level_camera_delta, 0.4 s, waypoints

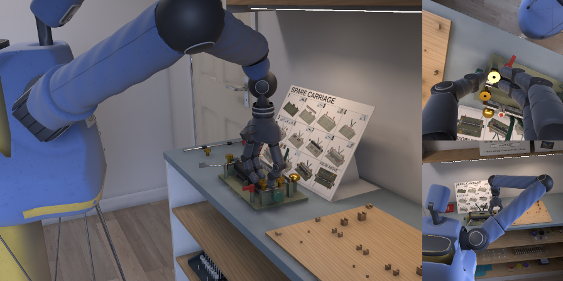R 126 499 1222, 0 100 1, -64 -1 77, 24, tips 0 -24 177, 15 23 178, -15 23 178. Base. Camera 597, -1 30 95, 100 5 0

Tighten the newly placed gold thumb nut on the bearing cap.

R502499502499409499499t500501500i500500500m500500500 B500500500
